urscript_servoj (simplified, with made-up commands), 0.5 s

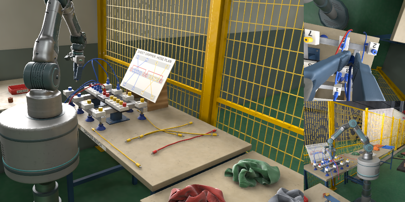R joints -58 31 104 6 47 51, 293 462 1067, -8 1 -100, -7 100 2, 12. Torso joints 295. Base. Camera -146 -1366 1599, 44 83 -34, 89 -46 4
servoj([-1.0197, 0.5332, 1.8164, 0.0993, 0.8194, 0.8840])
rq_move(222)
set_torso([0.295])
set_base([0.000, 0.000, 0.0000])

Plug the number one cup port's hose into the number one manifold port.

servoj([-1.1047, 0.7949, 1.4005, -0.3889, 0.9248, 1.7305])
rq_move(254)
set_base([0.000, 0.000, -0.0003])
